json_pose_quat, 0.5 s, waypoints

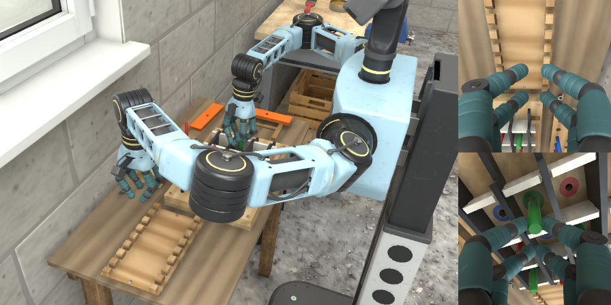R 388 -91 71, 3 12 -99, -93 36 1, 10, tips 19 -12 130, 19 13 130, -19 6 131, -19 -4 131. L 483 290 140, 0 0 -100, 100 0 0, 13, tips 19 15 131, 19 -15 131, -19 -15 131, -19 14 131. Base. Camera 38 969 836, 27 -76 -59, -93 -36 4
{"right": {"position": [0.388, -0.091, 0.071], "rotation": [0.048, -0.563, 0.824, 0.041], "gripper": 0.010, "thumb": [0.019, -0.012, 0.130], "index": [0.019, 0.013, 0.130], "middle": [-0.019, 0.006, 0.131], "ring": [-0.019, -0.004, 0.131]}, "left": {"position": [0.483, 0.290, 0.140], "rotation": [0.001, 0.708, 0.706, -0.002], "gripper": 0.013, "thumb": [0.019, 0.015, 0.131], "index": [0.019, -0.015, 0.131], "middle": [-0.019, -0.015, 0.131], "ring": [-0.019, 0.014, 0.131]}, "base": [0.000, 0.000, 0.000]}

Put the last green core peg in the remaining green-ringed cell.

{"right": {"position": [0.389, -0.091, 0.063], "gripper": 0.000, "thumb": [0.019, -0.007, 0.128], "index": [0.019, 0.001, 0.125], "middle": [-0.019, -0.006, 0.125], "ring": [-0.019, 0.008, 0.125]}, "left": {"middle": [-0.019, -0.016, 0.131], "ring": [-0.019, 0.015, 0.131]}}
